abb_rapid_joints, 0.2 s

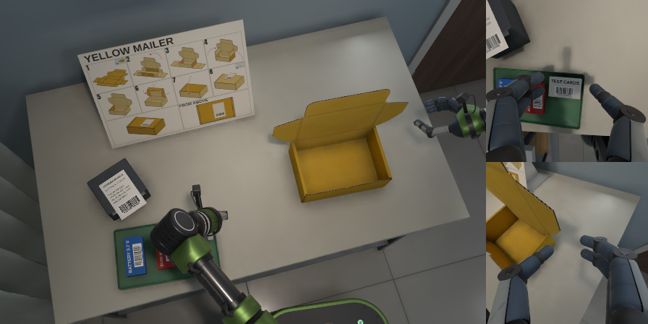R joints 22 22 62 58 -109 13, 629 -241 972, 53 55 -65, 69 -72 -4, 40, tips 0 -29 145, 12 28 147, -12 28 146. L joints 33 -4 99 38 -97 53, 459 372 915, 35 13 -93, 1 -99 -13, 69, tips 0 44 145, 12 -43 147, -12 -43 147. Torso joints 778. Base. Camera 158 316 2144, 33 -6 -94, -14 -99 1
T_ROB_R: MoveAbsJ [22.0,22.4,61.9,57.8,-108.5,13.4], vmax, fine, tool0;
T_ROB_R: g_MoveTo 40.3;
T_ROB_R: Set_thumb [0.0,-29.2,145.4];
T_ROB_R: Set_index [11.5,28.0,146.6];
T_ROB_R: Set_middle [-11.5,28.3,146.4];
T_ROB_L: MoveAbsJ [33.1,-4.2,98.7,37.5,-97.2,52.8], vmax, fine, tool0;
T_ROB_L: g_MoveTo 69.5;
T_ROB_L: Set_thumb [0.0,43.9,145.4];
T_ROB_L: Set_index [11.5,-42.8,146.9];
T_ROB_L: Set_middle [-11.5,-42.6,146.7];
Set_torso [777.6];
Set_base [0.0,0.0,0.0];

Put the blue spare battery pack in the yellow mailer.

T_ROB_R: MoveAbsJ [19.7,27.1,56.7,56.1,-108.3,10.0], vmax, fine, tool0;
T_ROB_R: g_MoveTo 40.0;
T_ROB_R: Set_thumb [0.0,-29.1,145.6];
T_ROB_R: Set_index [11.5,27.9,146.6];
T_ROB_R: Set_middle [-11.5,28.3,146.7];
T_ROB_L: MoveAbsJ [45.7,2.7,92.0,35.8,-107.3,45.5], vmax, fine, tool0;
T_ROB_L: g_MoveTo 69.9;
T_ROB_L: Set_thumb [0.0,43.6,145.3];
T_ROB_L: Set_index [11.5,-42.6,146.9];
T_ROB_L: Set_middle [-11.5,-42.4,146.6];
Set_base [0.0,0.1,0.0];
